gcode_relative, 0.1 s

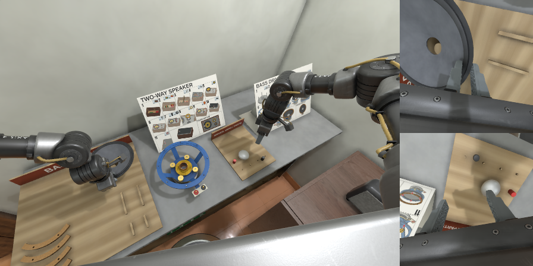R 548 -369 133, 0 0 -100, -78 63 0, 70. L 450 304 109, 29 10 -95, -90 -30 -31, 17. Base. Camera 124 -10 763, 61 -9 -79, -15 -99 0

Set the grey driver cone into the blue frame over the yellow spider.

T2 G91 G1 X-4.5 Y-17.6 Z12.5 A-0.1 B0.0 C-2.5 S12.7
